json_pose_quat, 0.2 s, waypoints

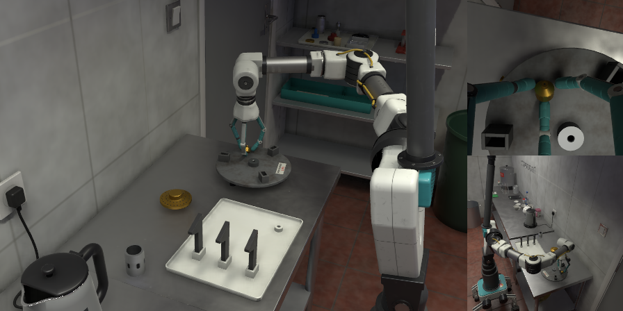R 588 -433 50, 3 -19 -98, -95 31 -9, 28, tips 0 -21 199, 19 10 199, -16 8 198. Base. Camera 37 989 897, 34 -80 -50, -92 -40 2
{"arm": {"position": [0.588, -0.433, 0.050], "rotation": [0.043, 0.582, -0.807, 0.087], "gripper": 0.028, "thumb": [0.000, -0.021, 0.199], "index": [0.019, 0.010, 0.199], "middle": [-0.016, 0.008, 0.198]}, "base": [0.000, 0.000, 0.000]}

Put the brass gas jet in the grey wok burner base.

{"arm": {"rotation": [0.020, 0.584, -0.810, 0.042], "gripper": 0.033, "thumb": [0.000, -0.022, 0.200], "index": [0.020, 0.011, 0.199], "middle": [-0.020, 0.011, 0.199]}}
